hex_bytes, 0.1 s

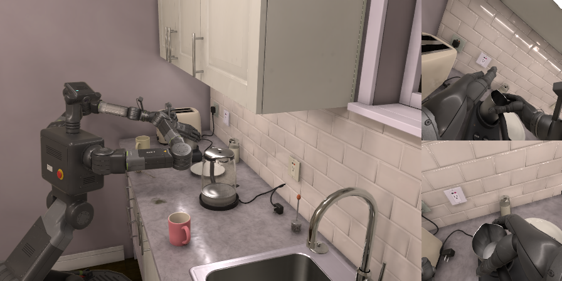R -120 657 1944, 13 68 72, 98 1 -18, 96, tips 15 -13 123, 21 106 124, 4 106 125, -13 107 122, -28 104 102. L -216 598 1980, 68 29 -67, -72 9 -69, 0, tips 64 -95 80, 23 -80 105, 5 -84 111, -13 -78 105, -32 -68 91. Base. Camera 800, 0 33 94, 100 0 0

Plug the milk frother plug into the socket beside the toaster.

80B8047E48008008000008008008008008008008008008008008008008027F0811800800800800800800FFF800800800800800800800800800800800800800800800800800800
